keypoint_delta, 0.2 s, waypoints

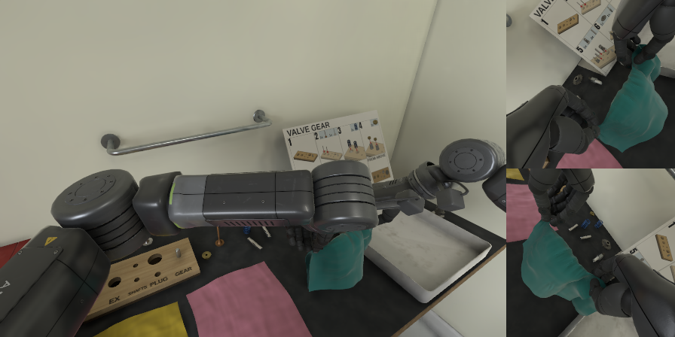R 253 371 383, 0 100 0, -80 0 60, 0, tips 19 70 109, 20 77 125, 4 70 124, -13 72 122, -28 75 109. L 112 358 327, 0 100 0, 3 0 -100, 0, tips 17 -45 122, 21 -58 127, 4 -46 121, -12 -49 122, -28 -50 109. Base. Head 9 20. Camera 501, -1 48 88, 100 2 0

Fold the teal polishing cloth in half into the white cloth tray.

R503481498503501497497501503t501506497i500477494m500493498r500500500l500500500 L501482504500500500501500500t504463476i498529486m501504497r500500500l500499500 B500500500
